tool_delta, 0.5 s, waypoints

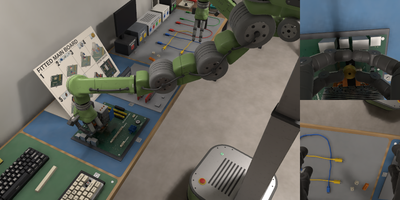R 263 746 1322, 0 100 0, -32 0 -95, 126, tips 18 -74 147, 18 74 147, -18 74 147, -18 -74 147. L -276 873 730, -2 100 -1, -84 -2 54, 0, tips 18 9 130, 18 -4 130, -18 -16 130, -18 16 131. Base. Camera 930, -1 69 72, 100 2 0

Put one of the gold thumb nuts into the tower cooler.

R500500500500500500500 L498500500t500499499i500502498m500503498r500497498 B500500500
